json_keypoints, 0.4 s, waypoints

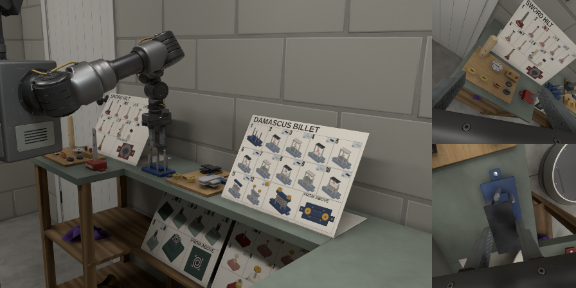R 573 -158 941, 0 0 -100, -98 21 0, 35. L 351 427 1175, 73 -23 -64, 2 -93 36, 110. Base. Camera -618 -1226 1306, 81 54 -23, 56 -83 1
{"right": {"points": [572.9, -157.7, 1060.7, 600.2, -163.5, 940.7, 546.2, -151.7, 940.6]}, "left": {"points": [263.2, 454.3, 1252.5, 352.0, 366.0, 1198.4, 349.4, 487.4, 1152.1]}, "base": [0.0, 0.0, 0.000]}

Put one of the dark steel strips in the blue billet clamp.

{"right": {"points": [573.3, -158.4, 1030.6, 595.3, -162.4, 910.5, 550.8, -152.7, 910.7]}, "left": {"points": [263.2, 454.4, 1252.5, 352.0, 366.0, 1198.3, 349.4, 487.5, 1152.0]}}
